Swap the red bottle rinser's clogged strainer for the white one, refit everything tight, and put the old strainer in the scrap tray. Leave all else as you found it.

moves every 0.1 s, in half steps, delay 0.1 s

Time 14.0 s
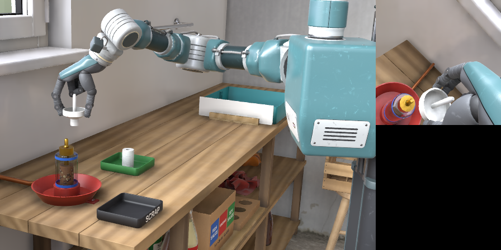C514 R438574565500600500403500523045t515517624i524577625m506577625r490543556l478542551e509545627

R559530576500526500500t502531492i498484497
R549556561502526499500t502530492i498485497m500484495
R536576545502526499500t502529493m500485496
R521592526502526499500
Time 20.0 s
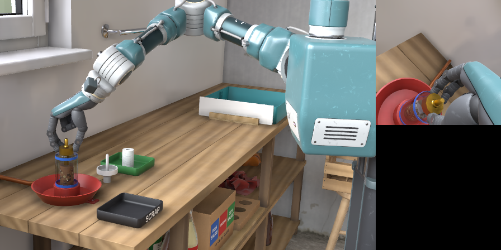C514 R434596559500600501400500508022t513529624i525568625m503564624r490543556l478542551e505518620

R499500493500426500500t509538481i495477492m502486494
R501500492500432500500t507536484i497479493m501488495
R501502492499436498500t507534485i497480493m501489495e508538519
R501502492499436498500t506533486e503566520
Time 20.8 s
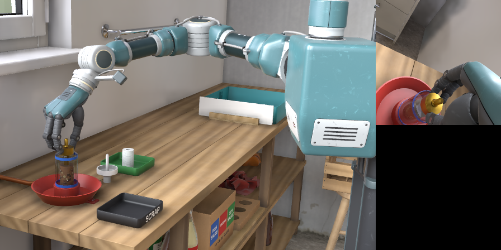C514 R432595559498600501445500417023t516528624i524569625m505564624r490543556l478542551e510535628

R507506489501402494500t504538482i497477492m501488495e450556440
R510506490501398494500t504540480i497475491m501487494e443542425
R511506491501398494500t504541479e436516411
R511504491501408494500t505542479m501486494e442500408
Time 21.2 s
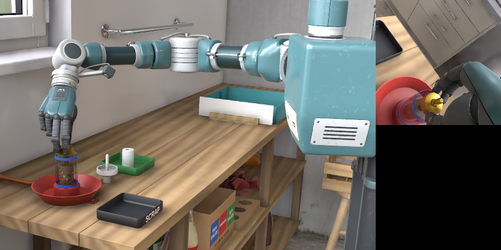C514 R431595558498600500509500400023t517528624i523569625m505564624r490543556l478542551e500545617

R512504493501424494500t504540480i498476491e455494418
R513504494502448496500t502521493i499488497m501493498
R512504496502472496500t501500500i499500500m499500500
Rt501500500i499502500m499501500
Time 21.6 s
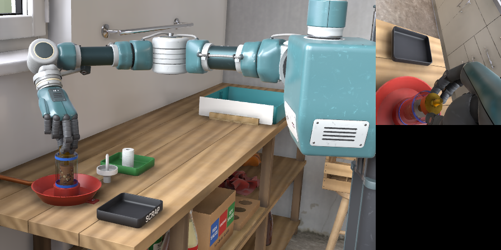C514 R431595557498600499559500420023t515528624i524568625m505564624r490543556l478542551e491544603

Rt501500500i499503500m500502500
Rt501500499i500503500m500503500
Rt502499499i500504500m500504500
Rt501492499i500507500m501510500r500499502l500499501
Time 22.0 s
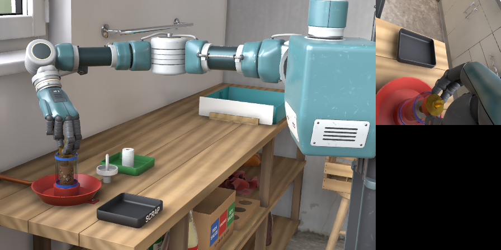C514 R432595557499600499563500422029t515524624i523571625m504566624r490543556l478542551e490544601

Rt501492500i500504500m502510501r500498506l501498506
Ri501501500m502506501r500499504l500499504
R505500496500510500500t499499501m501501501r500499507l500499503
R504498499500532500500l501499503
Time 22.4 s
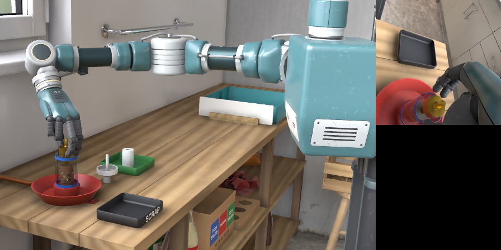C514 R433595557500600499563500422044t516517624i523576625m506576625r490541560l478540555e490544601

R504498502500560500500t499502500r500499505
R504498502498586501500r500500502l501499503e551498585
R504498502500604503500t500501500r500500501l500500502
R503496500500610503500
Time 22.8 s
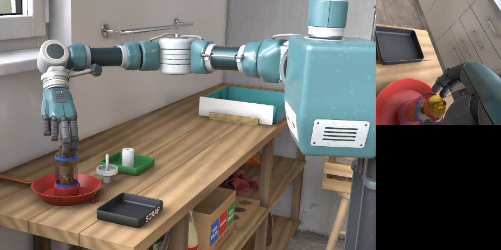C514 R433596558500600500528500404042t515518624i524576625m506575625r490540566l479539558e497544613

R502496496497606503500e555476566
R501498494497594503500
R502496496497584503500e531456529
R502498496498578501500
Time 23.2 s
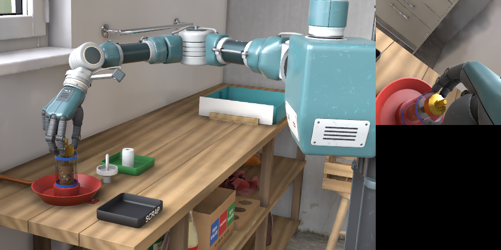C514 R433595558500600500455500411042t515518624i524576625m506575625r490540566l479539559e509539627

R502496496498574501500
R502498496498574501500e498468494
R502498496498576501500
R500498497498580501500e484478480
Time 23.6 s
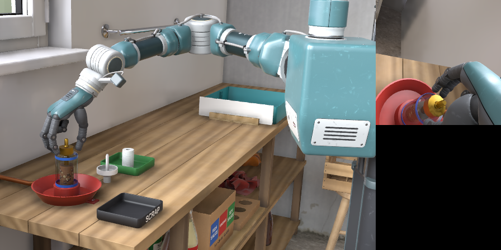C514 R433595558500600500415500447042t515518624i524576625m506575625r490540566l479539559e511531629

R500498497498584501500
R500496497498594501500
R500496497498604501500e448490439
R502498496500610500500
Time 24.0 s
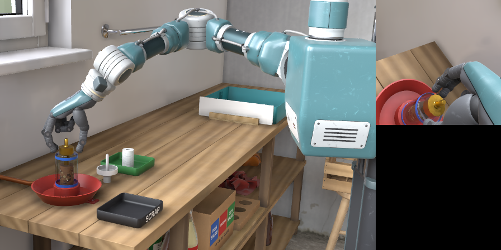C514 R433595558500600500400500506042t515518624i524576625m506575625r490540566l479539559e506528623

R502498496500612500500
R502500496499612498500e445506413
R503500497499612498500
R505500496499612498500e457508411
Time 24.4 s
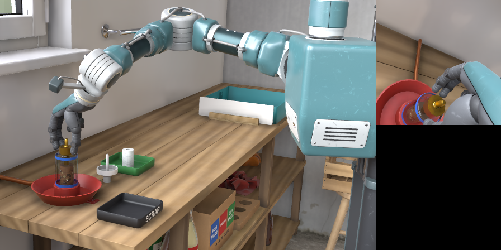C514 R433595558499600500434500575042t515518624i524576625m506575625r490540566l479539559e494527607

R506502498499610498500t500502500i500498500m500497500e464494411
R503498497500598500500t500508500i500492500m500495500e475482418
R503496497500580500500t500507500i500490500m500495500e483488434
R503498497500554500500t500504500i500495500m500495500
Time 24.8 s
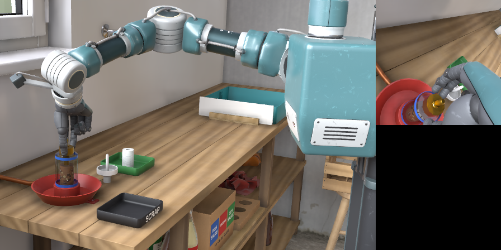C514 R433595558500600500506500600037t515521624i524573625m506573625r490540566l479539559e487526590

R503498497500530500500t500504500i499501500m500495500
R505500496499506498500t500503499i499497499m500498499
R503500497500488500500t501512497i499491498m500495498r500500498l500501499
R502500499500462500500t501517495i499487497m500493497r500500497l501500497
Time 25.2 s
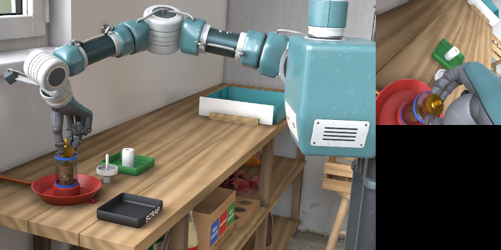C514 R433595558500600500531500595029t515525624i524570626m506569626r490540566l479539559e486526585

R500498497500440500500l501501497
R500498497500416500500m500493498r500500497
R500498497501400502500r500500497l501500498
R500496497501392502500t503518495i498487497m500491497l500500498
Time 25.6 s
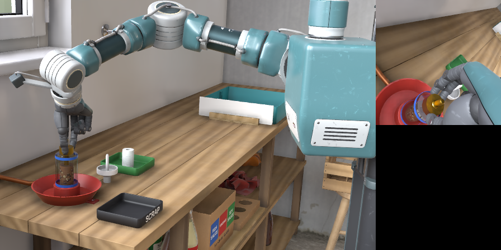C514 R433595558500600500491500600026t514527624i524569625m506568625r490540563l479540556e489523592

R499498496502390499500t503521494i498486497m499490497r500500497l500500498e540482578
R499498496502390499500t503516496i498489498m500493498l500500498
R501498494500390500500t504519495i498488497m500492497r500501497l500501498e551494582
R502498496500390500500t505521493i498487496m500491496l500501498
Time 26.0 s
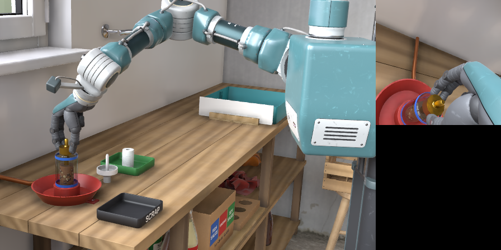C514 R433595558501600500423500564026t513527624i524568626m506567625r490540559l479540554e497520608

R502498496500392500500t505524492i498486496m500490496
R502498496500402500500t505522493i499487496m500491496r500501498l500501499e546510558
R502500496500412500500t504519495i499488497m500493498l500501499
R503500495500420500500t504518495i499489497r499501499
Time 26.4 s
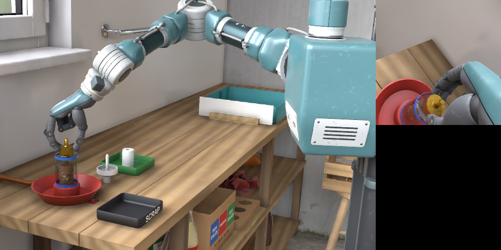C514 R433595558501600500400501493025t514527624i524568626m506567625r490541557l479541552e507521623

R503500495500428500500t504520494i498488497m500492497r499502499
R502500496500432500500t504523493i498486496m500490496
R503500495500434500500t505524492e501552514
R503502495500430500500e496576511
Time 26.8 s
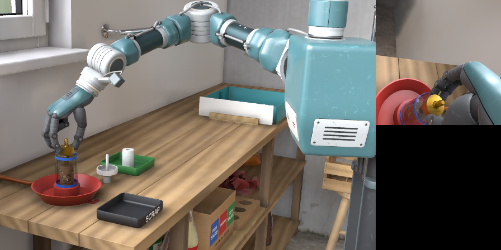C514 R433595558500600501418500442026t514526624i524568626m506567625r490543556l478542551e511524627

R505502496500424497500e486590498
R505504496500420497500
R506504495502408496500
R507504497502396496500e447556437
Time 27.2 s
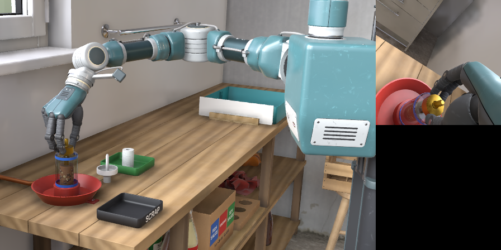C514 R433595558499600500459500409025t515526624i524568626m506566625r490543556l478542551e508539627

R509504495502390496500e436546418
R509504495502392496500e432518403
R509504495502408496500e444498409
R510502497502432496500t502519495i499490498m500494498e460492427
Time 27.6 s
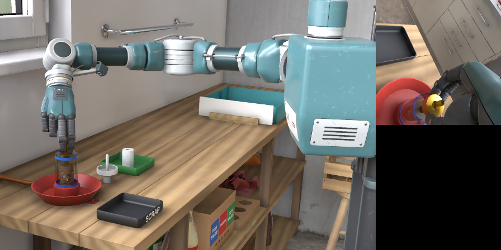C514 R432594558499600500533500406025t515526624i524567625m506566624r490543556l478542551e496546612

R509502498502460496500t501507499i500497500m500498500e476494450
R509502498502480499500t500501500i500501500m500501500
Rt501500500i500502500m500502500
R507504499t500500499i500503500m500503500
